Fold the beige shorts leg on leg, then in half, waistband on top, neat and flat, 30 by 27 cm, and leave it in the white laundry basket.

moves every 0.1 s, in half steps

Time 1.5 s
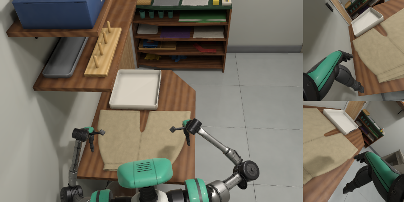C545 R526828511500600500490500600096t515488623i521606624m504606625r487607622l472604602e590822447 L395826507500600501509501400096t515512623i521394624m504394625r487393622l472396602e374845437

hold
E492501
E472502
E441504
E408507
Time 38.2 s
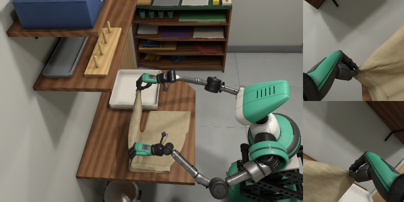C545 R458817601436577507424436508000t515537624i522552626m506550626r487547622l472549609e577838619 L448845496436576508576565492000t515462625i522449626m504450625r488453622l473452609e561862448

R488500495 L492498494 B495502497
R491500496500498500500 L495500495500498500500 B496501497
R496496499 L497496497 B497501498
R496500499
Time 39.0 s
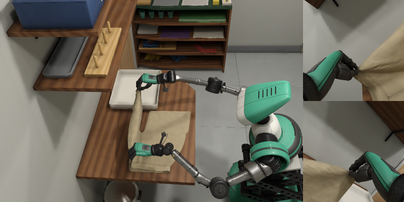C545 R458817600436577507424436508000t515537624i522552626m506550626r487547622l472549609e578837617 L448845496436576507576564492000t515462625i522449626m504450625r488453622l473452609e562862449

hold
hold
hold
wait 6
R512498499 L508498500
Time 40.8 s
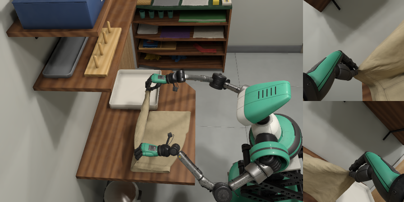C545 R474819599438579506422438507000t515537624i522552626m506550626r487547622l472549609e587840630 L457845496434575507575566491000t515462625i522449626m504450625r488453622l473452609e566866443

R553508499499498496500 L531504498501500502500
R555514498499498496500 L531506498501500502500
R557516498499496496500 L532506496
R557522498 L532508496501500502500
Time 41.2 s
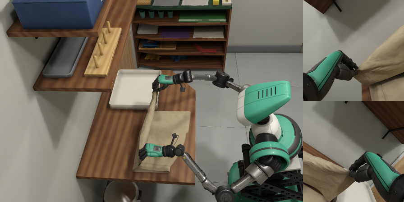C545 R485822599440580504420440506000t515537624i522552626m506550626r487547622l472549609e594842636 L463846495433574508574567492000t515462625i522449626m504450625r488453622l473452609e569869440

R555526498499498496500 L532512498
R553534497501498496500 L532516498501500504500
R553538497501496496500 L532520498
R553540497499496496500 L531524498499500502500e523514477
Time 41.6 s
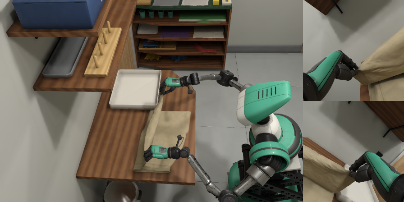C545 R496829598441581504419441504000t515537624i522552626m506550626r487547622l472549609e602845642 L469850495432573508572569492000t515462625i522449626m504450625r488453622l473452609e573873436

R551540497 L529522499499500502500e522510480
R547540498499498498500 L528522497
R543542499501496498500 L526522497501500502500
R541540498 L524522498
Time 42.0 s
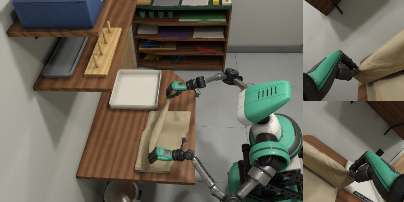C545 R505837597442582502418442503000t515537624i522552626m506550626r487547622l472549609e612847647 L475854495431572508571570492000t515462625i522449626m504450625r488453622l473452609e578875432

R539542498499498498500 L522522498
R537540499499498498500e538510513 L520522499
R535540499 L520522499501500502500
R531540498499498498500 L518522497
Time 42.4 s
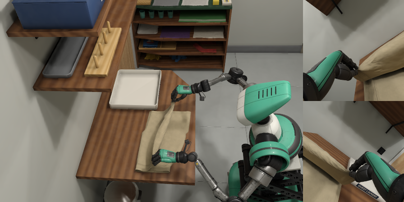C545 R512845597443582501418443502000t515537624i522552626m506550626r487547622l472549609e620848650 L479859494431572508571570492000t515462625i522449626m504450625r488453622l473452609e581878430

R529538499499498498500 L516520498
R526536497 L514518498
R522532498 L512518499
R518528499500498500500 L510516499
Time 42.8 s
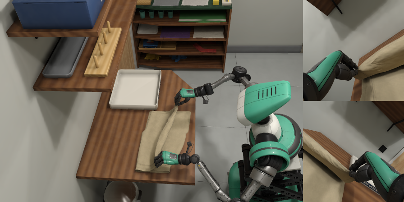C545 R518853596444583501417444501000t515537624i522552626m506550626r487547622l472549609e627847652 L482863494430571508570571492000t515462625i522449626m504450625r488453622l473452609e585880428

R516524500 L510514499
R510514499
L502502499
hold
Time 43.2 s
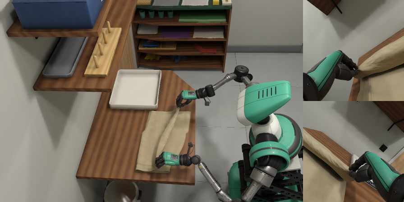C545 R520857596444583500417444500000t515537624i522552626m506550626r487547622l472549609e629847652 L483865494430571508570571492000t515462625i522449626m504450625r488453622l473452609e586881428

R500500500
hold
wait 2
R506506500 L504502499
R510512499 L508506498
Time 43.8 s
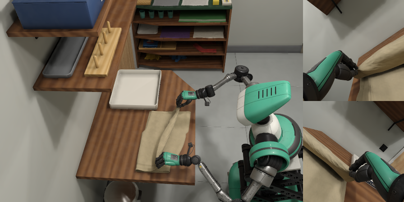C545 R520857596444583500417444500000t515537624i522552626m506550626r487547622l472549609e630847652 L483865494430571508571570492000t515462625i522449626m504450625r488453622l473452609e586881428

R515518500499500498500 L512508499
R515520500 L514508498501498502500
R516526500 L514510498
R516530500 L514514498
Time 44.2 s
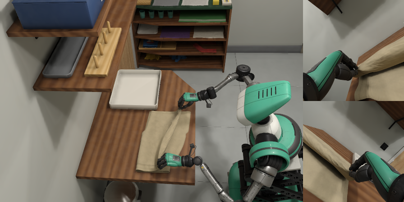C545 R523863596444583500417444501000t515537624i522552626m506550626r487547622l472549609e633846653 L486868494429571507570571493000t515462625i522449626m504450625r488453622l473452609e588882427

R516530500 L512514499e512500489
R516530500 L512516499
R516530500 L512516499
R516532500 L512518499
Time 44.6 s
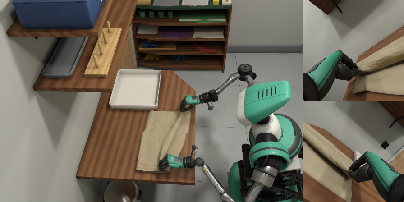C545 R526869596444583500417444501000t515537624i522552626m506550626r487547622l472549609e636845653 L488871494429570507570571493000t515462625i522449626m504450625r488453622l473452609e591882425

R515530500 L510516499
R512526497 L508514498
R507518494500498500500e504512499 L506510498
R505514495e505532497 L504508499
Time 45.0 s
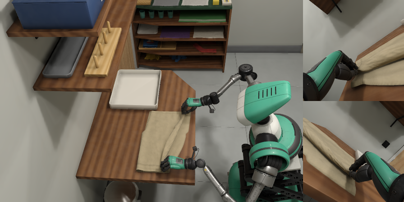C545 R528874595444583500417444500000t515537624i522552626m506550626r487547622l472549609e638845653 L490874493429570507570571493000t515462625i522449626m504450625r488453622l473452609e593884425

R505512505500500500500e513544495 L504506499
R505508511500504500500e513534495
Re508516498
hold
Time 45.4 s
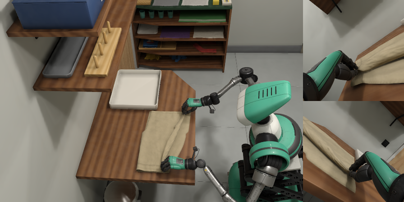C545 R529875595444583500417444501000t515537624i522552626m506550626r487547622l472549609e640852653 L490875493429570507570571493000t515462625i522449626m504450625r488453622l473452609e594883424

hold
hold
hold
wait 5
R502500499 L502498501
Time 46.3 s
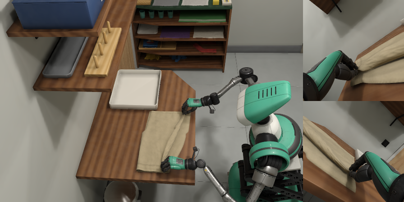C545 R529875596444583500417444501000t515537624i522552626m506550626r487547622l472549609e640852653 L490875493429571507570571493000t515462625i522449626m504450625r488453622l473452609e593884424

R503500497t503525489i498485494m499494496r499504500l499503501e501510498 L503498503502502499500t503474488i498513494m500505497r499496500l498496501
R505498495500498500500t501505497i499502499m498508499r499517502l498513501e501512496 L503496505t501495496i499495500m500491499r499485501l497486502
R503496495t500487500i500517500m498521499r498524500l500524500e501508498 L503494503t500514500i499483500m500476502r498473502l499476501
R503496497t500481500i500521499m499518499r499523500l501522500 L505494503t500520500i499479499m501480500r500481500l499477500
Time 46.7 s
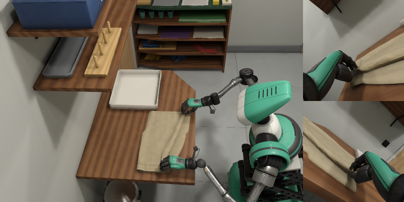C545 R529875595444583500417444500012t516534624i521560626m504563625r486565623l471566610e640854652 L491874494430571508570571492013t515465623i521440626m504435626r486434624l470434611e593884424

R503496497t499478501i500521499m500513499r501514499l501513499 L504494501t500523501i499480499m500487499r502490499l502485498
R503494497t500489500i500511499m500508500r502507499l501507499 Lt500512500i500490499m500494498r502494498
R504494499t500497500i500503500 L502494499t500503500i500497500m500497500l502497499
R504494501 L504494499
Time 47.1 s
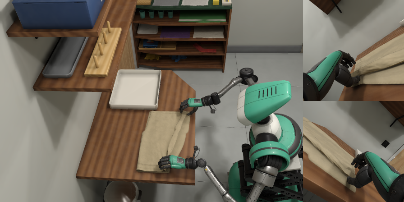C545 R530874595444583500417444500041t515519624i521575625m504574625r488575622l472576609e640853652 L491873494430571508570571493041t515482624i521425625m504426625r488426622l472424609e593883424

R506494498 L506492500
R506490498499500496500 L510492499
R510486499500500492500 L514490498
R515478500499500490500 L520484497499500496500
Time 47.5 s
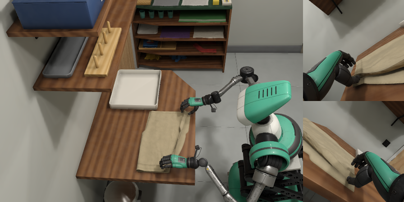C545 R532872594447585500415447500040t515519624i521574625m504574625r488575622l472577609e641850653 L493872494430571509570571493040t515481624i521426625m504426626r488425621l473423609e594883423

R520470497499500490500 L526476495498500492500
R520462497499500490500 L530466494497500490500
R518458497501500489500 L531462494499500490500
R514454498501500489500 L529456492499500490500
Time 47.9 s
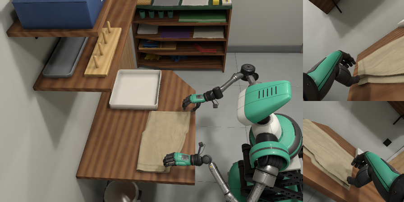C545 R536865594454589500411454500040t515519624i521574625m504574625r488575622l472577609e641846653 L499865493435575508575566492040t515481624i521426625m504426625r488425621l473423609e593879421

R512454499499500490500 L529456492499500490500
R508460500500500492500 L523458494497500490500
R506468498500500492500 L516468498497500490500
R502482499500500494500 L508480498
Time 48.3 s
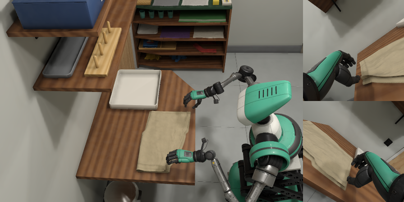C545 R537857594459591500409459500040t515519624i521574625m504574625r488575622l472577609e637848653 L504858492440579507579561491040t515481624i521426625m504426626r488425621l473423609e590876420

R500492500
hold
hold
R502492499 L500492500
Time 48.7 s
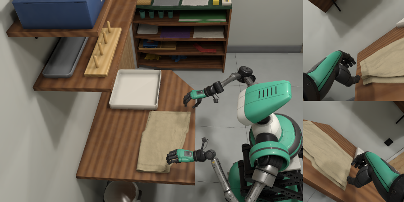C545 R537857594460591500409460500040t515519624i521574625m504574625r488575622l472577609e636849653 L504858492440580507579561491040t515481624i521426625m504426626r488425621l473423609e590875420

R504478499e504482499 L502476499e504498514
R504458499501500502500e508462498 L504456501e511490526
R504442499e509448496 L504440501501500502500e517478533
R504438499501500502500e504452493 L504438499e517472533
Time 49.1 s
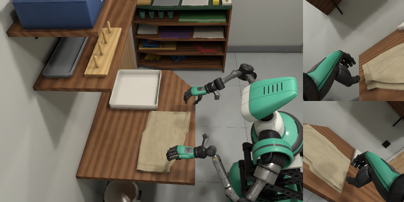C545 R538848594459591500409459500040t515519624i521574625m504574625r488575622l472577609e636843652 L505848492439579507579561491040t515481624i521426625m504426626r488425621l473423609e591873424

R502446499e504454493 L500446500e518470528
R498452499e506456492 L498454501e519466524
R498458499e507454494 L500458500e520464522
R500458500e507454494 L500456500e520466522
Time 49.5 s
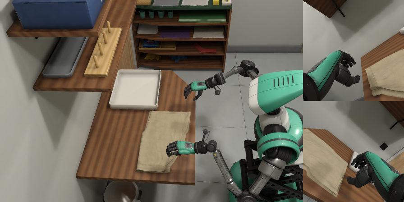C545 R538838594458591500409458500040t515519624i521574625m504574625r488575622l472577609e637834651 L505838492439579507579561491040t515481624i521426625m504426626r488425621l473423609e594866430

R500460500499500498500e507454494 L500460500e519468524
R498466501e507456494 L498468501e522472527
R496478501e511458495 L498480501499500498500e526476526
R498494499e507474496 L498496501e519494524
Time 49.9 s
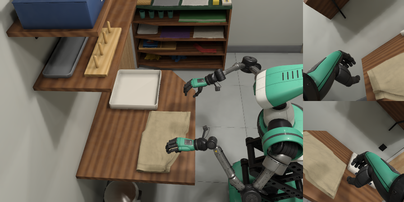C545 R538832594459591500409459500040t515519624i521574625m504574625r488575622l472577609e639825649 L504832492440580507579560491040t515481624i521426625m504426626r488425621l473423609e599860435

R500502500499500498500 Le510504516
R500504500 L498506501
R498496501
hold
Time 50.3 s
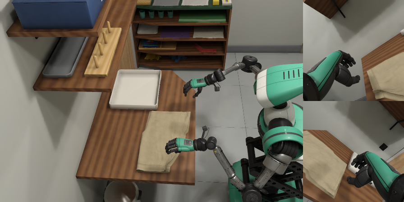C545 R537833594460592500408460500040t515519624i521574625m504574625r488575622l472577609e639823649 L504833492440580507579560491040t515481624i521426625m504426626r488425621l473423609e600861437

hold
B500499501
B500494506
B500488512
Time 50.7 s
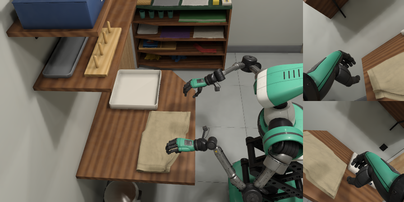C545 R537832593460592500408460499040t515519624i521574625m504574625r488575622l472577609e639824650 L504833491440580506579560492040t515481624i521426625m504426626r488425621l473423609e600861437

B500480519
L501496506500500500500 B500474525
B500467532
L500498502 B501461538
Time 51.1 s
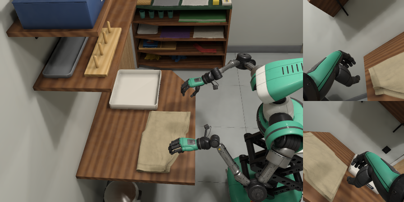C545 R533832595460592497409460493040t515519624i521574625m504574625r488575622l472577609e631824658 L508833491440580502580560498040t515481624i521426625m504426625r488425621l473423609e607861443

B501455543
B502451548
B502446553
B502442557
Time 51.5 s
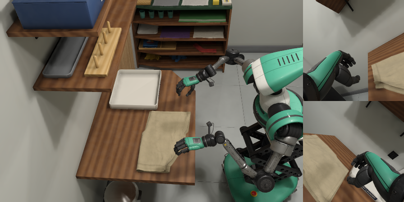C545 R527832596461592492410460482040t515519624i521574625m504574625r488575622l472577609e615824672 L515833490440580495579560508040t515481624i521426625m504426626r488425621l473423609e620861456

B502438561
B503436563
B503433566
B503432567
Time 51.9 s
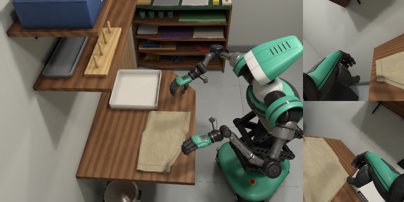C545 R516832597463592484416460464040t515519624i521574625m504574625r488575622l472577609e591823687 L525833490442580483576560523040t515481624i521426625m504426626r488425621l473423609e633861475

B503431568
B504431568
B504431567
B503432566
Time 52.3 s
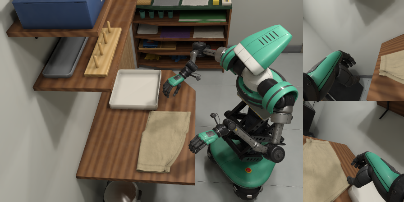C545 R505832596467592477424460449040t515519624i521574625m504574625r488575622l472577609e562824698 L535833493446580472571560537040t515481624i521426625m504426626r488425621l473423609e644861498

B503434564
B502437562
B502440559
B502444555
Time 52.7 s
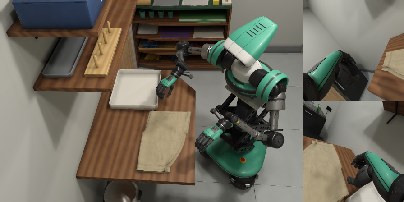C545 R497832593471592472434460437040t515519624i521574625m504574625r488575622l472577609e534824703 L543833496452580463563560549040t515481624i521426625m504426626r488425621l473423609e650861521

B502448551
B501453546
B501459540
B501465534
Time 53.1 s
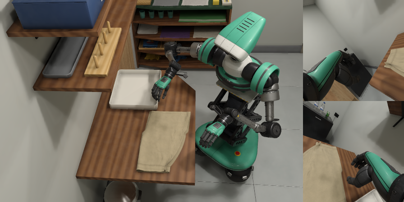C545 R490832590475592468442460429040t515519624i521574625m504574625r488575622l472577609e512824704 L549833500457580458557560556040t515481624i521426625m504426626r488425621l473423609e652861538

B501471529
B500477523
B500484516
B500491508
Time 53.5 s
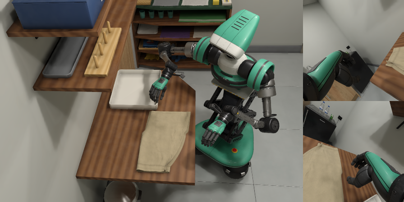C545 R487832588477592467447460426040t515519624i521574625m504574625r488575622l472577609e502823703 L551833502460580455553560560040t515481624i521426625m504426626r488425621l473423609e652861547

hold
hold
hold
hold
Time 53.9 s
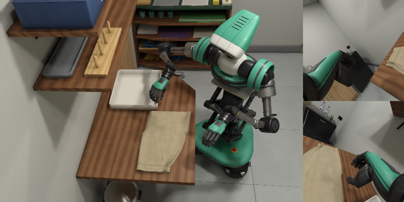C545 R488832587477592467447460425040t515519624i521574625m504574625r488575622l472577609e501823703 L551833501460580455553560560040t515481624i521426625m504426626r488425621l473423609e651861548

hold
hold
R501500498
R505502497498500496500
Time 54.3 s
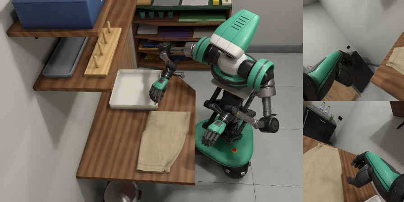C545 R488832587477592467447460426040t515519624i521574625m504574625r488575622l472577609e501824703 L551833501460580455553560560040t515481624i521426625m504426626r488425621l473423609e651860548

R509504495498498490500
R515508492497496482500
R520510488495496475500
R527510486493496471500
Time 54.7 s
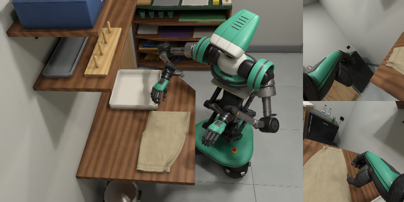C545 R491834585490593464443465425040t515519624i521574625m504574625r488575622l472577609e501825702 L551833501460580455553560560040t515481624i521426625m504426626r488425621l473423609e651860548

R534510484493494465500
R541508479490494458500
R545504477488494451500e499508492
R549498476486494444500e499506492
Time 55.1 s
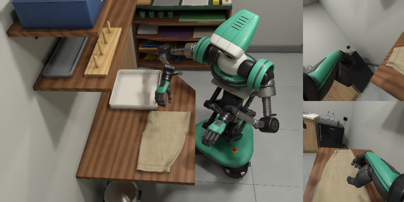C545 R501835581520588458438478425040t515519624i521574625m504574625r488575622l472577609e501827700 L551833501460580455553560560040t515481624i521426625m504426626r488425621l473423609e651860548

R552490475486496439500e499510492
R552484475485496433500e500516490
R552472475485496428500e500516490
R549462476484498422500e502518486
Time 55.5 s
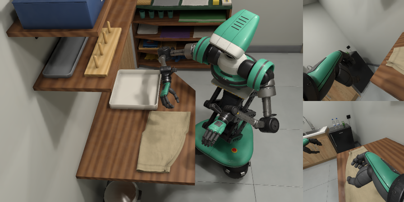C545 R513830575559564451435501424040t515519624i521574625m504574625r488575622l472577609e500829698 L551833501460580455553560560040t515481624i521426625m504426626r488425621l473423609e651861548

R540450476485500415500e502520486
R531440479485500409500e503520484
R518428478483500405500e503520487
R501420480484502401500e504522485
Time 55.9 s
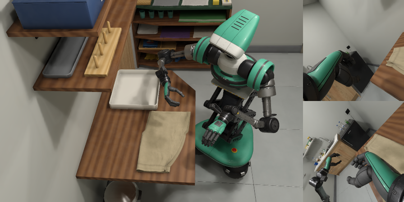C545 R519816571583511446446532422040t515519624i521574625m504574625r488575622l472577609e501833695 L551833501460580455553560560040t515481624i521426625m504426626r488425621l473423609e651860548

R483418483486504398500e506524484
R462418486487504393500e506524484
R442422488488502389500e506524484
R420430490489502385500e507526482
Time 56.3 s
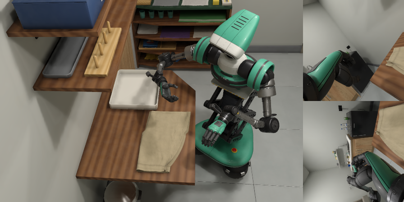C545 R512799568570454446473554420040t515519624i521574625m504574625r488575622l472577609e502838692 L551833501460580455553560560040t515481624i521426625m504426625r488425621l473423609e651861548

R400442489489504382500e508526481
R381460490490506380500e508526481
R367480485491506376500e506524477
R356508482495508371500e505522473
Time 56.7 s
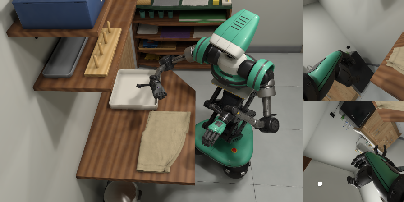C545 R482789565500414450522549416040t515519624i521574625m504574625r488575622l472577609e503843688 L551833501460580455553560560040t515481624i521426625m504426626r488425621l473423609e651861548

R352536471499510367500e504518467
R357568462504512363500e500512459
R378590453509514364500e497504451
R407598452512516372500e492496447
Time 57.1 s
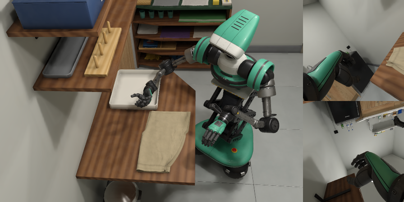C545 R454801559434443451546521414040t515519624i521574625m504574625r488575622l472577609e503845680 L551833501460580455553560560040t515481624i521426625m504426626r488425621l473423609e651861548

R443592450518512385500e490486443
R470574457520512397500e489478441
R494550464521510406500
R513530469520508413500
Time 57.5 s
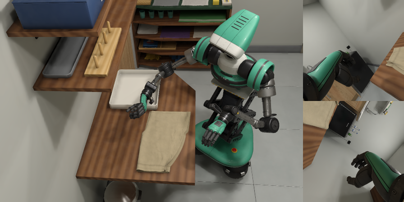C545 R445821550412518456544494410040t515519624i521574625m504574625r488575622l472577609e501841668 L551833501460580455553560560040t515481624i521426625m504426626r488425621l473423609e651860548

R527510473519504417500
R539498478520502423500e488452443
R547492484520502423500e491446445
R550496493521504421500e495448449
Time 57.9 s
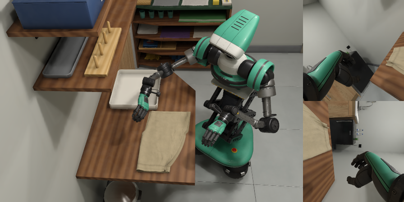C545 R454824546435567464535484408040t515519624i521574625m504574625r488575622l472577609e499833656 L551833501460580455553560560040t515481624i521426625m504426625r488425621l473423609e651861548

R551508498522508417500e500454453
R541530503521514419500e501464462
R525546505519520427500e503476471
R509552508517526436500e504486480
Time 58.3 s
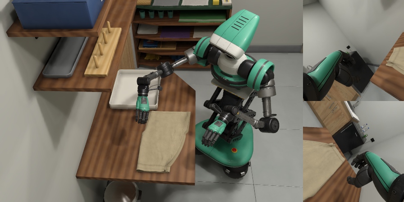C545 R463831547477595479516483403040t515519624i521574625m504574625r488575622l472577609e499825648 L551833501460580455553560560040t515481624i521426625m504426626r488425621l473423609e651861548

R502556510516526446500e504494485
R498554509514526455500e505496488
R496548507512524463500e505498491
R495542509509522471500e503502497
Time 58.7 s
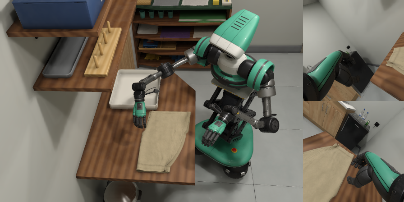C545 R464841549503599489496489401040t515519624i521574625m504574625r488575622l472577609e500824645 L551833501460580455553560560040t515481624i521426625m504426626r488425621l473423609e651860548

R496534507508516478500e503504497
R496524507506512484500e501502498
R497512503
R499504502503504497500
